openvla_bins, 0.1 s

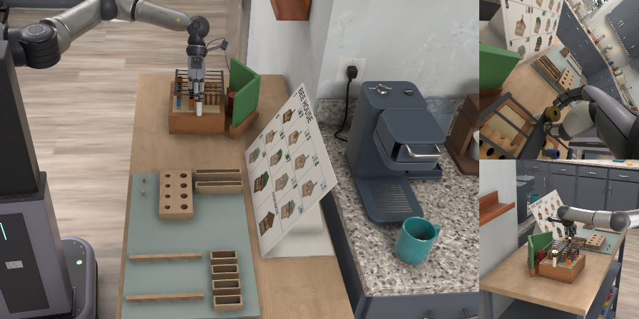R -126 -205 1648, -6 75 65, -1 65 -76, 33, tips 12 16 104, 20 62 105, 6 62 105, -8 35 51. Base. Camera 1897, 6 -76 -65

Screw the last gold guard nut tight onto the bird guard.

127 128 128 127 126 125 106 128 128 128 128 128 128 128 128 128 128 128 129 128 128 128
